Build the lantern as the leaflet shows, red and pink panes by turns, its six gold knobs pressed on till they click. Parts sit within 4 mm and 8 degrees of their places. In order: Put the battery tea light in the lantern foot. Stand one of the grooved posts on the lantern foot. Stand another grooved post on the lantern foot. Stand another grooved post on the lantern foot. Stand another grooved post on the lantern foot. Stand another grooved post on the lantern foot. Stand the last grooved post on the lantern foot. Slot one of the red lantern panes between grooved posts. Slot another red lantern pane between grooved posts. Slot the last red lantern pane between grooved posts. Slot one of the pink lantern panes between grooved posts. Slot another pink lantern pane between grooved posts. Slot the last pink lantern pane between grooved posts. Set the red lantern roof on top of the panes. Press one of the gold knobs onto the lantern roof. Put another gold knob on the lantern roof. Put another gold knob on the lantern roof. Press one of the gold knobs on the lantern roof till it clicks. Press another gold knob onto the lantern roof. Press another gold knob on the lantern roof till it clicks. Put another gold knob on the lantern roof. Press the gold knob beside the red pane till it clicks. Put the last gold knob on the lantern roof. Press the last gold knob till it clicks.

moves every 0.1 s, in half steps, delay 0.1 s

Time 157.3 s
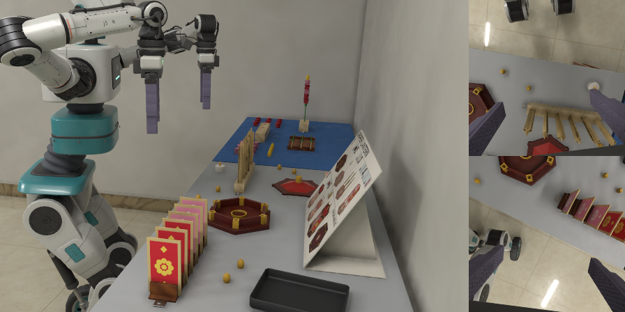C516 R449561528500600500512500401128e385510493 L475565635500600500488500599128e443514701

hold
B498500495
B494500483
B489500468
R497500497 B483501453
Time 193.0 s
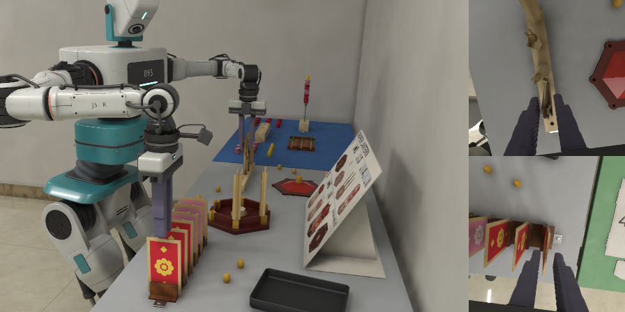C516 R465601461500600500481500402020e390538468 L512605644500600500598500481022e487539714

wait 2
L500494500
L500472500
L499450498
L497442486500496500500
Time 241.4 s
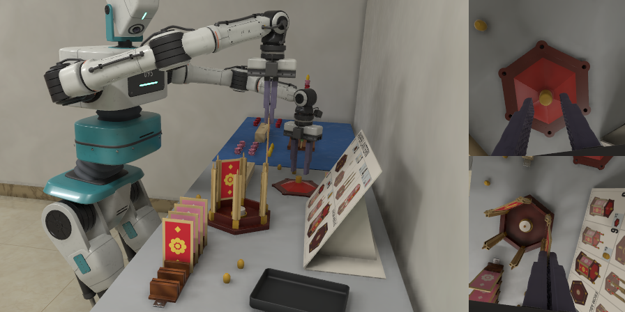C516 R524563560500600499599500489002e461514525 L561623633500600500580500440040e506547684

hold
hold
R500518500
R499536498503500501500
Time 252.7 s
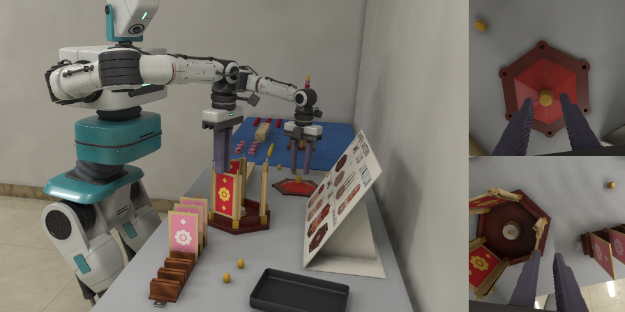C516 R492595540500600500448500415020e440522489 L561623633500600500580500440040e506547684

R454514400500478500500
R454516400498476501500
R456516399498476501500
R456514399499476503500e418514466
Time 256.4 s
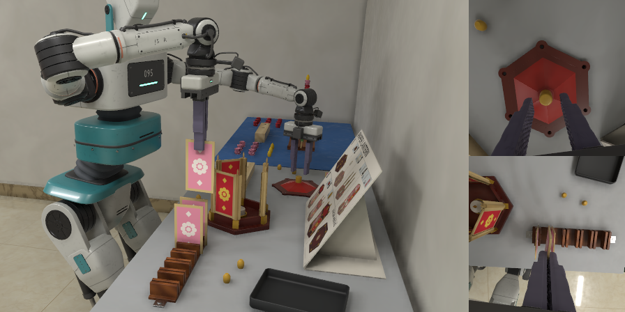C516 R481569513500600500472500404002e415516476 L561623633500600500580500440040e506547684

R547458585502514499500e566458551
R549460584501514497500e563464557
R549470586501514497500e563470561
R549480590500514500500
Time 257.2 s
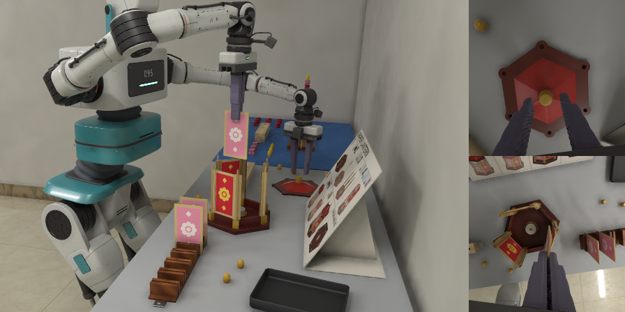C516 R503559551499600500452499412002e444504502 L561623633500600500580500440040e506547684

R551514591502514499500
R550514588501514497500
R542514574499512498500
R534508558499508498500
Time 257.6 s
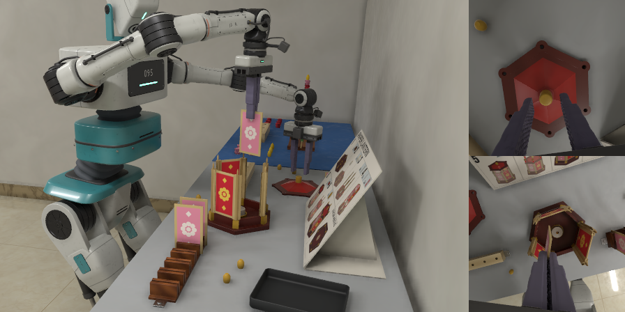C516 R514562571499600500443499418002e456505521 L561623633500600500580500440040e506547684

R519504531501504497500
R506502509
hold
hold
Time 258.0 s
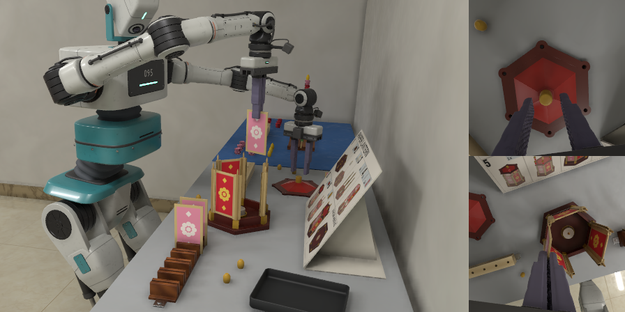C516 R517563577500600500440500420002e459507530 L561623633500600500580500440040e506547684

R500518500
R500534500
R500536500e501508493
R500528500
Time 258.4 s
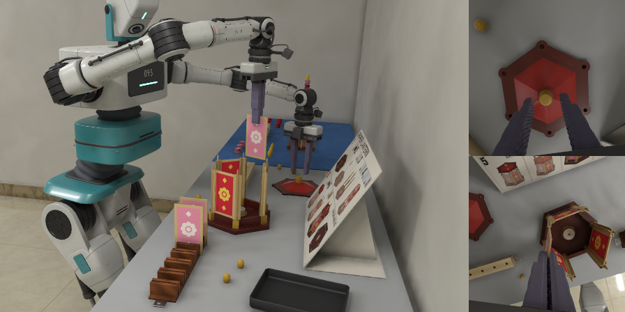C516 R517568577500600500440500420002e459508529 L561623633500600500580500440040e506547684

R498514501
R499504498
hold
hold
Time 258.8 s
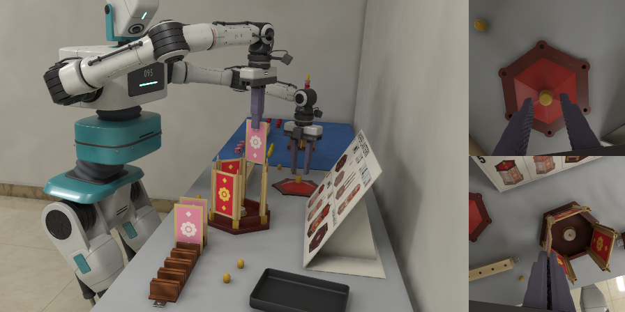C516 R517571577500600500440500420002e460509528 L561623633500600500580500440040e506547684

R500526500
R500556500
R500580500
R500590500
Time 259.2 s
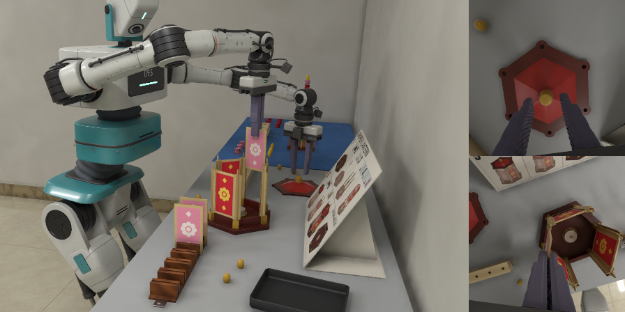C516 R517577577500600500440500420002e460512527 L561623633500600500580500440040e506547684

R500594500e510538494
R500586500
R499566503
R500544500500500500514
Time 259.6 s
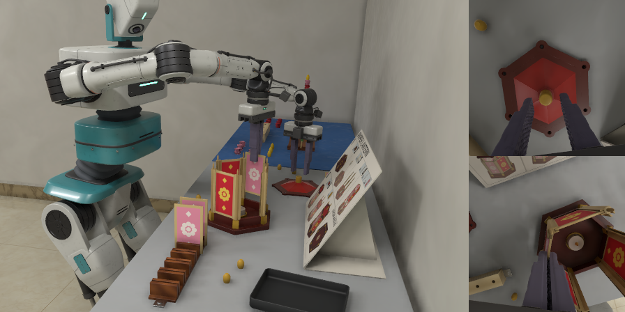C516 R517596577500600500440500420002e463520525 L561623633500600500580500440040e506547684

R500520500
hold
hold
hold
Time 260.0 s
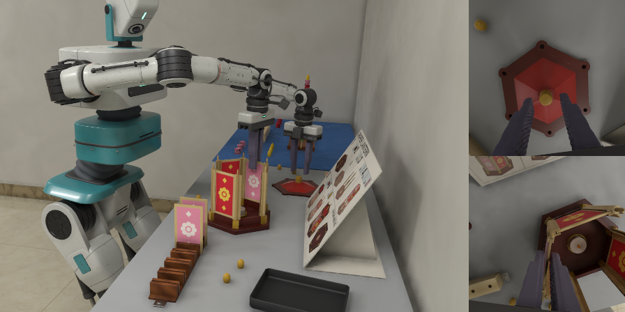C516 R517602577500600500440500420016e463524525 L561623633500600500580500440040e506547684

hold
R500494500
R499472498500498500500
R494450490500496500504
R476450462500490500500e477466458
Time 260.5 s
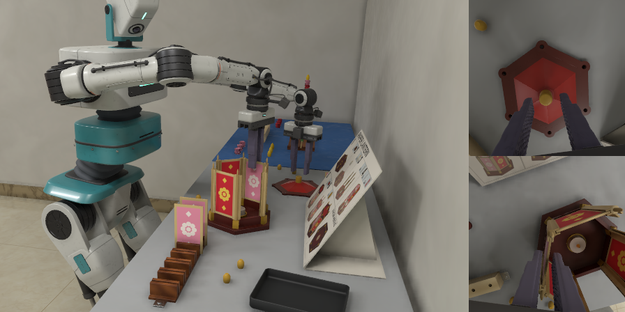C516 R517600576500600500441500419016e463523525 L561623633500600500580500440040e506547684

R460464432500486500500e465468428
R450476419500486500500e455478415
R449484415500486500500e451486416
R447496416501484502500e449496419
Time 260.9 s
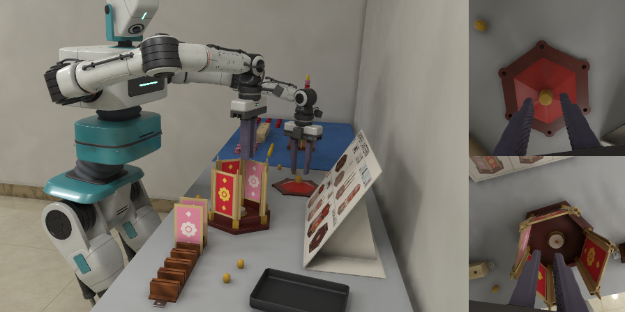C516 R509591564501600500448500415020e456516511 L561623633500600500580500440040e506547684

R447508416499484503500e446504423
R447516416499486503500e441508427
R449518415499486503500e438512432
R449518415499484503500e434514436
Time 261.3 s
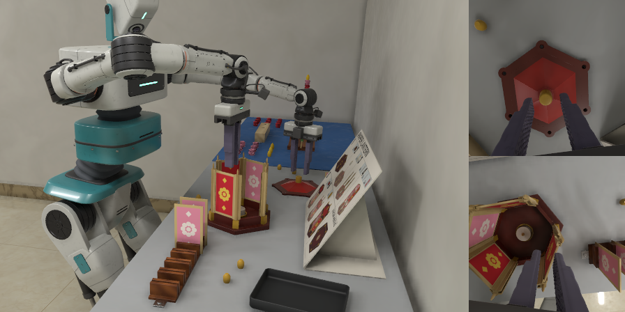C516 R498592546501600500458501409020e443516494 L561623633500600500580500440040e506547684

R447520416498484501500e431516441
R448520417498486501500e427516445
R450520417501486502500e425518452
R449518415501486502500
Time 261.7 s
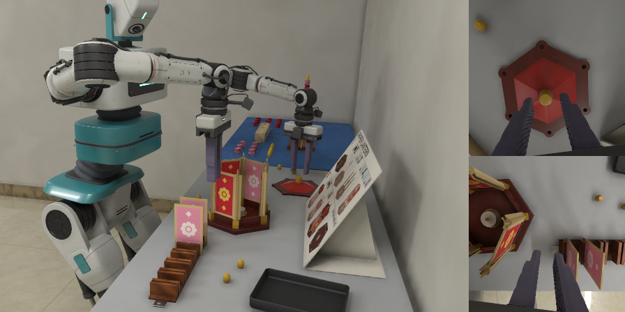C516 R486596527501600500469500405020e428520480 L561623633500600500580500440040e506547684

R450518419498486501500
R458516433498488501500
R469512450498490501500
R483506472
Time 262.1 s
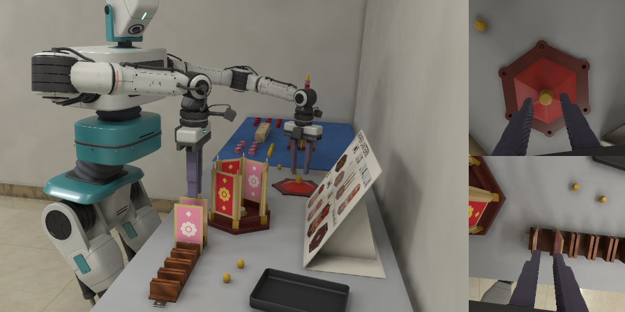C516 R477600512500600500478501402020e411525472 L561623633500600500580500440040e506548684

hold
hold
hold
R500520500
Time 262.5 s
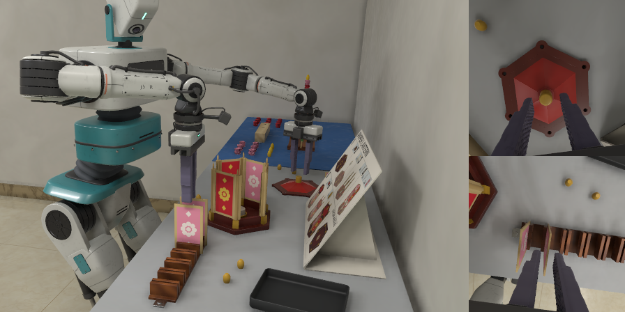C516 R473601507500600500482500402020e407526471 L561623633500600500580500440040e506548684

R500540500
R500544500e506510500
R502534499500500500480e507502501
R500520500e504506500
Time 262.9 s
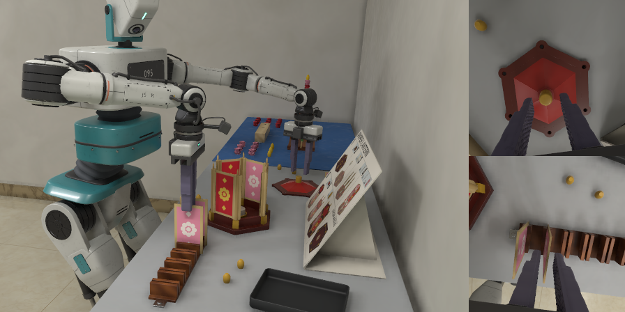C516 R473607507500600500481500402020e408528471 L561623633500600500580500440040e506547684

Re500504500
R500500500
hold
hold
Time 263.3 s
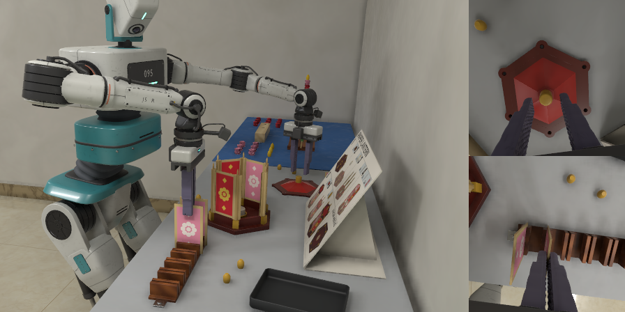C516 R473610506500600500481500402004e409528471 L561623633500600500580500440040e506548684

R499494498
R499474498
R502450499
R502426499
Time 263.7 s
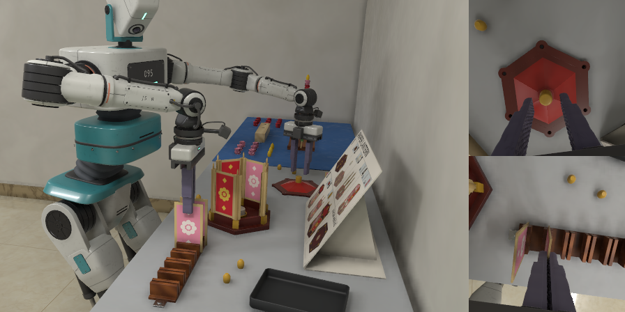C516 R473608507500600500482500402002e408528471 L561623633500600500580500440040e506548684

R500412500
R500404504e499464507
R503402512501498502500e506460510
R507408529501480502500e519458516
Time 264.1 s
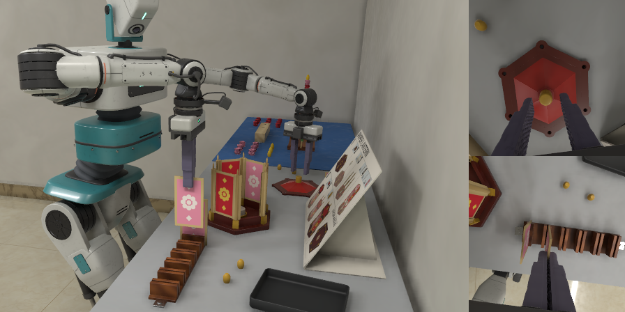C516 R474589507500600500481500402002e407522472 L561623633500600500580500440040e506547684

R511418545500458500500
R515432559500444500500
R516444567500436500500
R518452572500432500500
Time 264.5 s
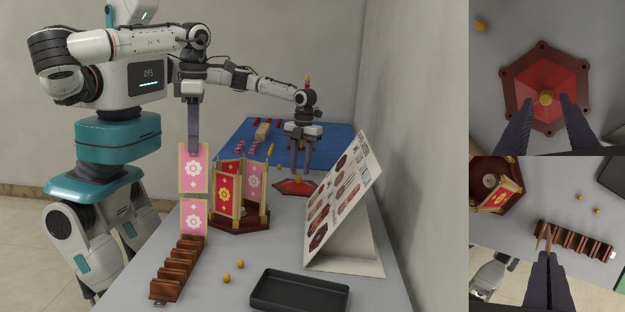C516 R475572514500600500503500400002e413513476 L561623633500600500580500440040e506547684

R520456578500432500500
R520466582500432500500e555474541
R521476584502432499500e556478544
R521488586502432499500e557486546
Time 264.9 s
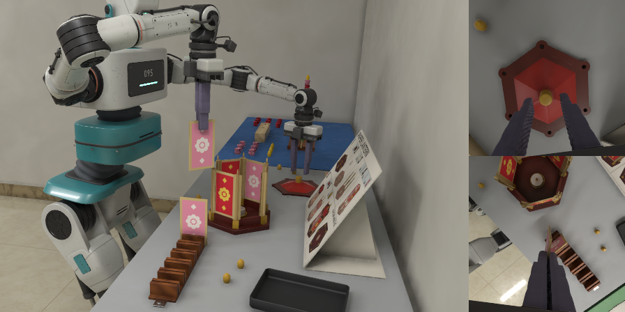C516 R480561533500600499557500418002e425508484 L561623633500600500580500440040e506547684

R522498588502432499500e560494549
R522510588500432500500e561502551
R521516584500434500500e557506551
R518516572502444499500e546508544
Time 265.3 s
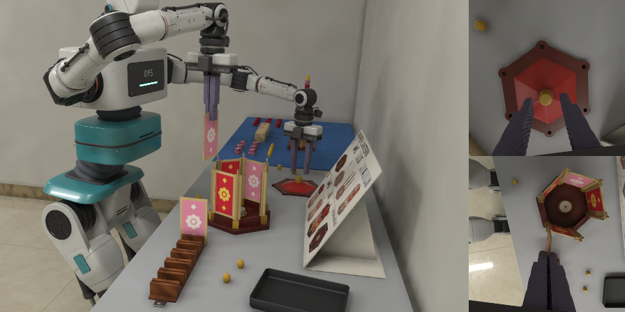C516 R484560550500600500587500451002e439506495 L561623633500600500580500440040e506547684

R513510553502458499500
R507506529502478499500
hold
R500500500
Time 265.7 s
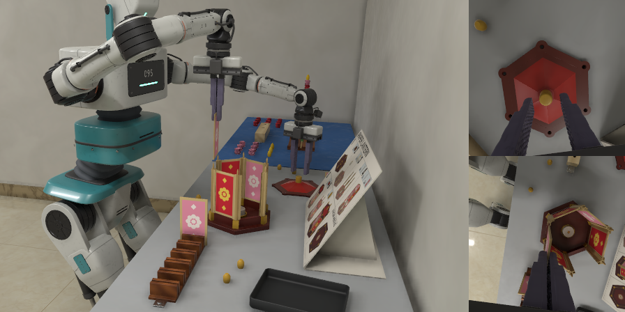C516 R488563564499600500599501487002e446507503 L561623633500600500580500440040e506548684

R499500498500500500500
hold
hold
R500518500
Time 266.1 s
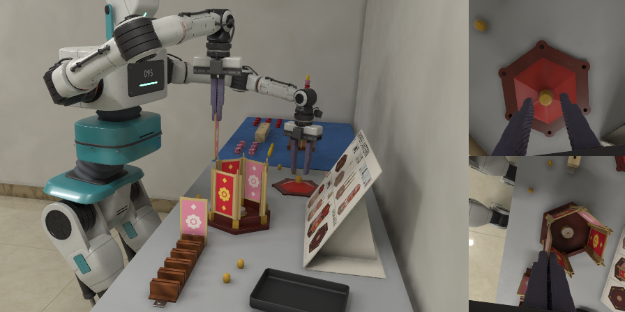C516 R488563564500600500599500488002e446507502 L561623633500600500580500440040e506548684

R499534498
R499536498
R498526501
R500514500
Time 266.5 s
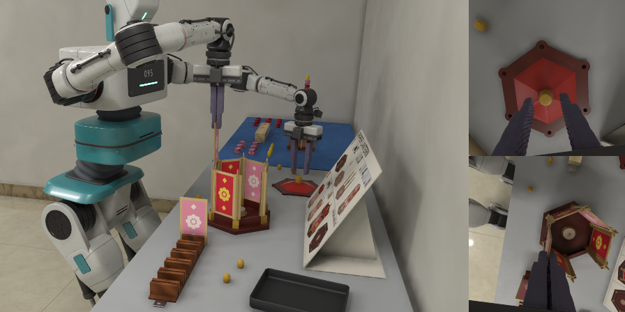C516 R488569564499600500599501488002e447510501 L561623633500600500580500440040e506548684

hold
hold
R498500501
R498504501
R500526500
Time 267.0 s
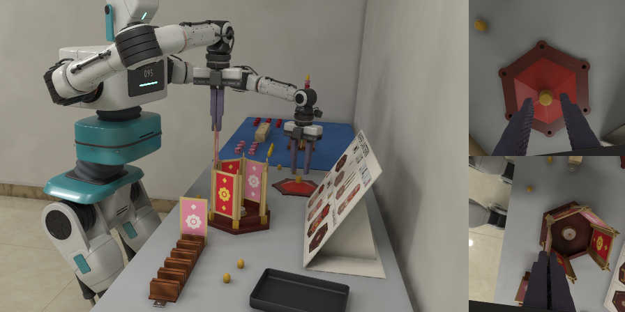C516 R488570564500600500599500488002e447511501 L561623633500600500580500440040e506548684

R502554499
R502578499e508532493
R500592500e508534493
R498592501
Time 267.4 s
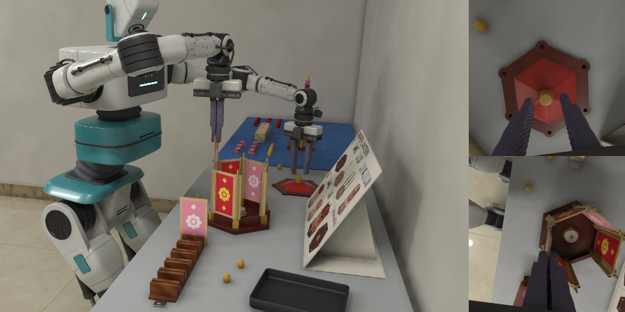C516 R488579564499600500599501488002e448516500 L561623633500600500580500440040e506547684

R498584501
R500566500
R500544500500500500514
R500520500
